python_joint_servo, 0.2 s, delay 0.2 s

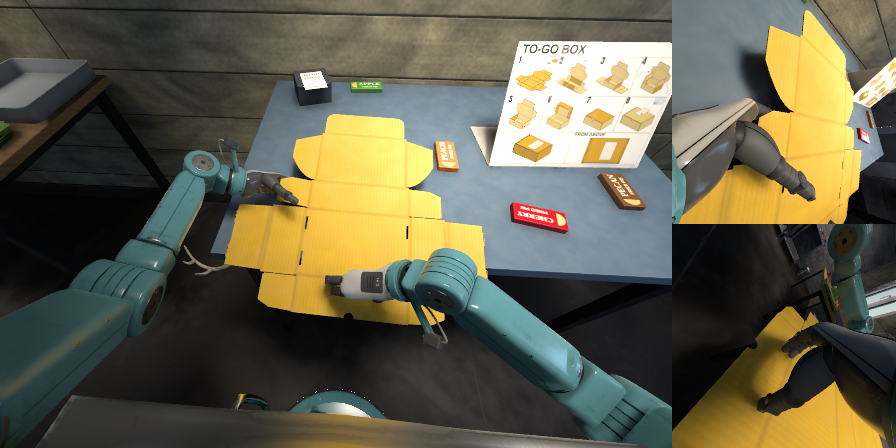R joints 24 28 -49 123 36 -66 -36, 368 -26 800, 34 2 -94, 2 100 3, 80, tips 15 -1 124, 21 95 126, 4 95 125. L joints 45 17 -15 58 81 -77 36, 569 113 854, -34 -93 -16, -77 17 62, 96, tips 15 12 123, 21 -106 124, 5 -106 125. Torso joints 280. Base. Head 4 54. Camera 152 5 1325, 59 4 -81, 7 -100 0
right.servo_j([0.414, 0.482, -0.857, 2.153, 0.620, -1.160, -0.625])
right.gripper.move(0.080)
right.move_thumb(0.015, -0.001, 0.124)
right.move_index(0.021, 0.095, 0.126)
right.move_middle(0.004, 0.095, 0.125)
left.servo_j([0.778, 0.292, -0.256, 1.012, 1.408, -1.341, 0.635])
left.gripper.move(0.096)
left.move_thumb(0.015, 0.012, 0.123)
left.move_index(0.021, -0.106, 0.124)
left.move_middle(0.005, -0.106, 0.125)
torso.move(0.280)
base.move(0.000, 0.000, 0.000)
head.move(0.070, 0.942)

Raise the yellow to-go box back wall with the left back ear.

right.servo_j([0.559, 0.464, -0.798, 2.128, 0.757, -1.252, -0.623])
right.move_thumb(0.016, 0.000, 0.124)
left.servo_j([0.780, 0.290, -0.257, 1.007, 1.406, -1.340, 0.634])
left.move_middle(0.003, -0.107, 0.125)
head.move(0.072, 0.942)
